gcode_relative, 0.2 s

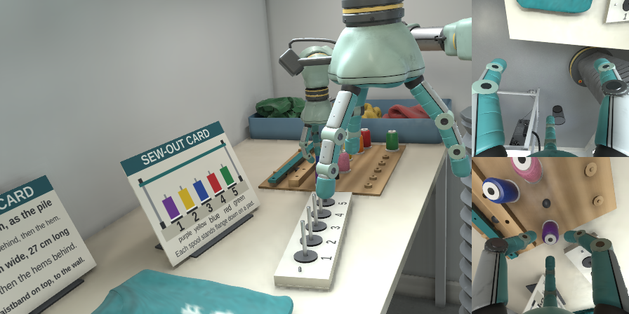R 414 -432 95, 0 0 -100, 4 100 0, 51, tips 0 -34 146, 29 17 147, -29 17 147. L 554 318 321, 0 0 -100, 0 -100 0, 142, tips 0 82 147, 71 -41 147, -71 -41 147. Camera 753 822 506, -9 -95 -29, -99 12 -11

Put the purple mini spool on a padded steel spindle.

T1 G91 G1 X-0.1 Y0.2 Z-14.3 A0.0 B0.0 C0.0 S43.2
T1 M100 (thumb) 0.0 2.3 0.1
T1 M100 (index) -2.5 -1.6 -0.5
T1 M100 (middle) 2.6 -1.0 -0.5
